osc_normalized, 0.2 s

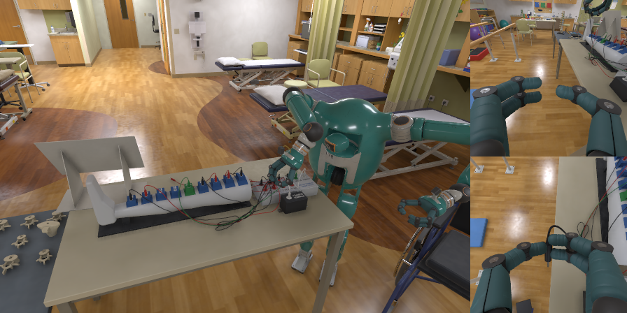R 696 -133 333, 52 -34 -78, -56 -83 -1, 2, tips 0 -11 129, 12 8 130, -12 9 130. L 524 310 253, 69 -67 -28, -70 -72 -1, 19, tips 0 19 130, 12 -17 130, -12 -17 130. Base. Camera 1488 156 912, -76 -44 -49, -51 86 2

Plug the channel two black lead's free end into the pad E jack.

[0.084, -0.029, 0.071, -0.028, -0.030, -0.020, 1.00, 0.000, 0.000, 0.000, 0.000, 0.000, 0.000, 0.000, 0.000, 0.000, 0.000, 0.000, 0.000, 0.000, 0.000, 0.000, 0.71, 0.000, 0.000, 0.000, 0.000, 0.000, 0.000, 0.000, 0.000, 0.000, 0.000, 0.000, 0.000]
